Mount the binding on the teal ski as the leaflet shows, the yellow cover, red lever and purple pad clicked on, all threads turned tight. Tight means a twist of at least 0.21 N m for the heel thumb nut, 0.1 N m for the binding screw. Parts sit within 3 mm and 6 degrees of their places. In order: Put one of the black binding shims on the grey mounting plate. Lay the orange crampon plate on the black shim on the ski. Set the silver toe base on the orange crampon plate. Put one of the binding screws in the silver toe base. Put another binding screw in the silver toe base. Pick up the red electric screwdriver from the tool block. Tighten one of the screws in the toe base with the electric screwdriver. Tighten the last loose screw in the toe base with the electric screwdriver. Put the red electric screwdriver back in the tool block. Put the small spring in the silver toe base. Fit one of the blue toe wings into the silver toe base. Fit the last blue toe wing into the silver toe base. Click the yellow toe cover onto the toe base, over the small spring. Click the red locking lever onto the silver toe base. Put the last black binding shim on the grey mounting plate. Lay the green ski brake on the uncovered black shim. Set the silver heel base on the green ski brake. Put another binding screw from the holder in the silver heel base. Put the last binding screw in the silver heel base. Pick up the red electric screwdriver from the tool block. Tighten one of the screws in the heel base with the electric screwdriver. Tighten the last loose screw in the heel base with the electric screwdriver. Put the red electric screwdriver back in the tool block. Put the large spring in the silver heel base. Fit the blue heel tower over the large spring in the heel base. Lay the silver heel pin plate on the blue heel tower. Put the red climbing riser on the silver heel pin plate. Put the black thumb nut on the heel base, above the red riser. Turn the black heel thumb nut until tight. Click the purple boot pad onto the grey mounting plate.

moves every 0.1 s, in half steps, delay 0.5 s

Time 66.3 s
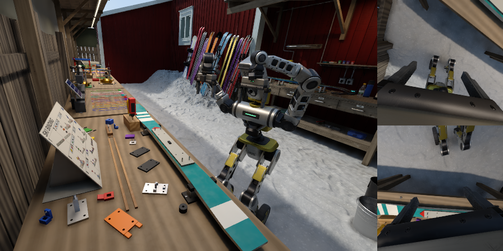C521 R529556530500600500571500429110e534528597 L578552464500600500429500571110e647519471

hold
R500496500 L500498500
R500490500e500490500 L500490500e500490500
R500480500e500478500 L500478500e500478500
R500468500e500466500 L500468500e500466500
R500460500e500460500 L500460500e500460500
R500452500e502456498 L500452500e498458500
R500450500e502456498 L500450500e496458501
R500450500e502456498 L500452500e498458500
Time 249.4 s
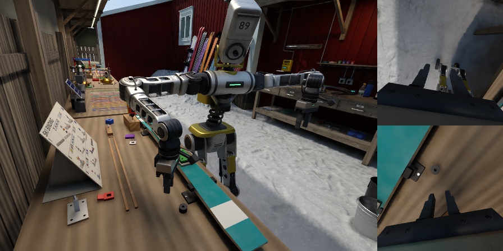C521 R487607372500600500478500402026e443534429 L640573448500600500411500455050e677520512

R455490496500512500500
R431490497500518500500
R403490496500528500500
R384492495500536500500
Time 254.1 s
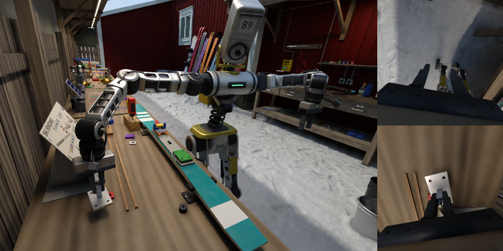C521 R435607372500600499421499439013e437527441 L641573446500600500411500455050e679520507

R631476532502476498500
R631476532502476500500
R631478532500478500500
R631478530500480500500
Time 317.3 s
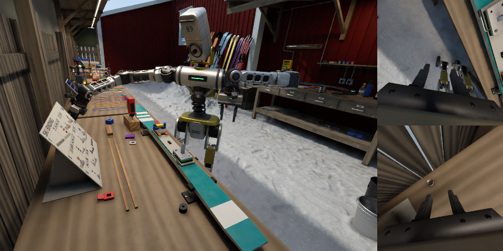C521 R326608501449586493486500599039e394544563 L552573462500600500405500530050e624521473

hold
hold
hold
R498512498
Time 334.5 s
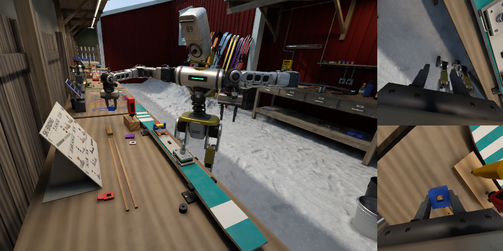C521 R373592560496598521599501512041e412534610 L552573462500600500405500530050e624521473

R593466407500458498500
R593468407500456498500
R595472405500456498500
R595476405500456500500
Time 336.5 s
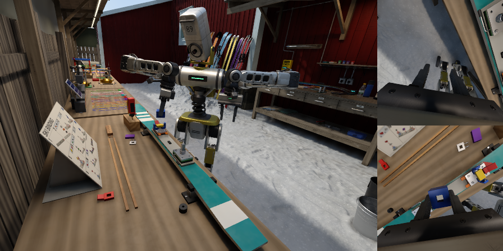C521 R474570458480598498486499599041e426515501 L552573462500600500405500530050e624521472

R535538457498484500500
R517528476498490500500
R504516487
hold
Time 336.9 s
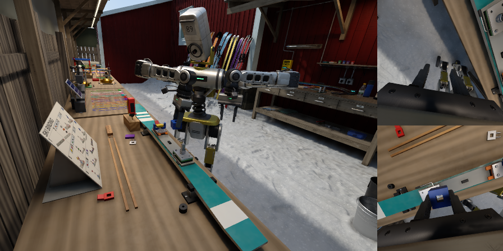C521 R493578439481598494462499593041e448521490 L552573462500600500405500530050e624521472

hold
hold
R498508498500500498500
R498520498502500498500
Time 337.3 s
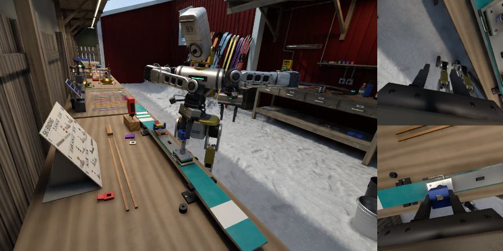C521 R498583434481598492455499589041e456524488 L552573462500600500405500530050e624521473

R498532498502500498500
R500540500
R500540500
R500536500
R500530500
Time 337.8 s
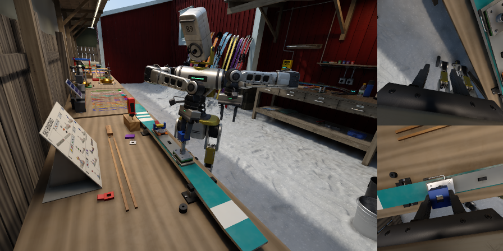C521 R498585433482598491455500589041e456525488 L552573462500600500405500530050e624521473

R500526500
R500524500
R500524500
R500514500
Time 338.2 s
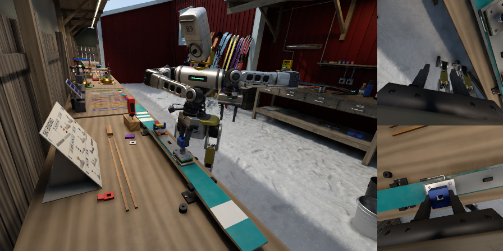C521 R498594433483598492455499589041e456530488 L552573462500600500405500530050e624521473

R498506500
hold
hold
R500506500
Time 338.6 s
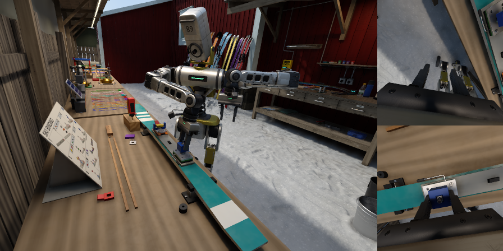C521 R498599433483598492455499589041e456533488 L552573462500600500405500530050e624521473

R500510500
R500512498
R500510498
R498508500
hold
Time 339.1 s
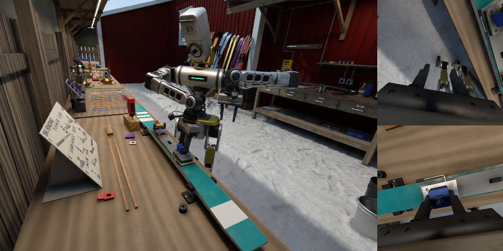C521 R498600433483598492455500589041e456534488 L552573462500600500405500530050e624521473

hold
R498502500500500500510
R498502500500500500508
hold
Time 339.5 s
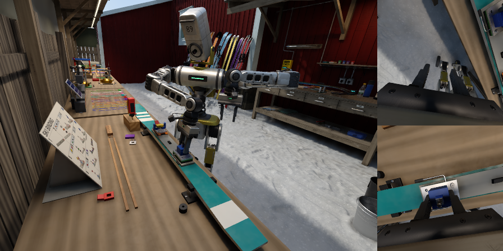C521 R498603433483598492455500589041e457535488 L552573462500600500405500530050e624521473

R502500500
R502496500
R502490500
R500476500
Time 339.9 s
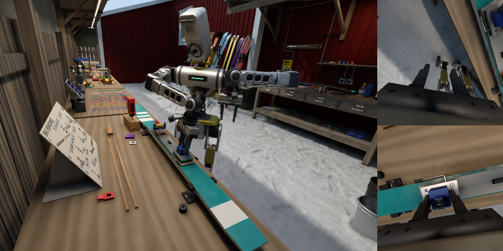C521 R497603433483598492455500589051e457535488 L552573462500600500405500530050e624521473

R500462500
R496438513502498498500
R486410534503494496500
R473398560503490494500
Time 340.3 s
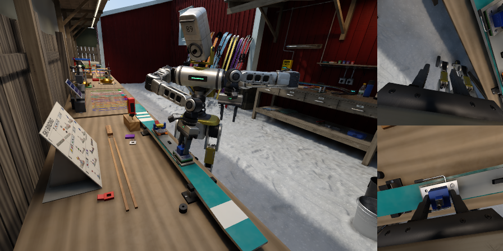C521 R498602433483598492455500589049e457535488 L552573462500600500405500530050e624521473

R462406583503490494500
R456422600505490493500
R454434609507488491500
R450444615507488491500
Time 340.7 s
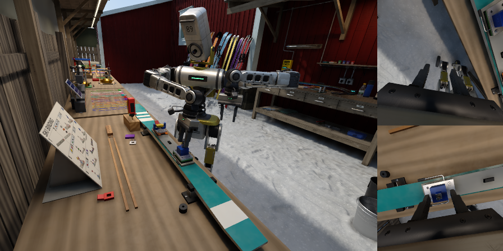C521 R497592435484598492454500589049e455530488 L552573462500600500405500530050e624521473

R449452620507488493500
R449458620509488493500
R449464620509488493500
R452470611507490493500e432488579
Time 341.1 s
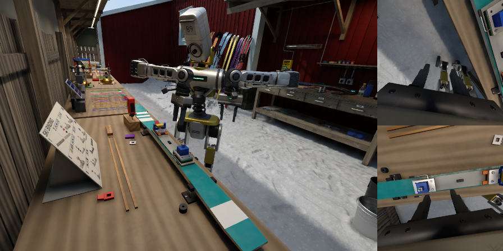C521 R488571456491599493446501584049e431518497 L552573462500600500405500530050e624521473

R458478598505492495500
R467484575506494497500
R478492549
R489498528504498499500
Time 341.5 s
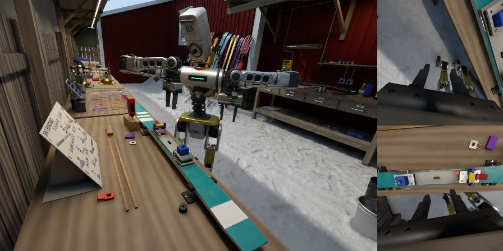C521 R479563478496600496439501579049e418516508 L552573462500600500405500530050e624521473

hold
hold
hold
hold
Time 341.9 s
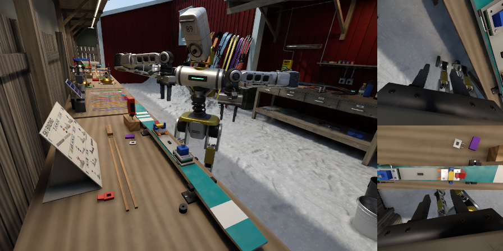C521 R471558497500600499435501576049e406514523 L552573462500600500405500530050e624521473

R498500500
B500500494
R500500500 B500500484
B500500472
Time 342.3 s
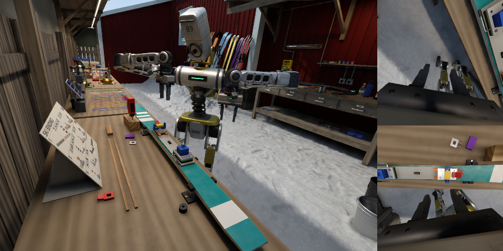C521 R470558499500600500435500576049e404514526 L552573462500600500405500530050e624521473

L498500500 B500500461
R498500500 B500500451
B500500442
L498500500 B500500435
B500500429
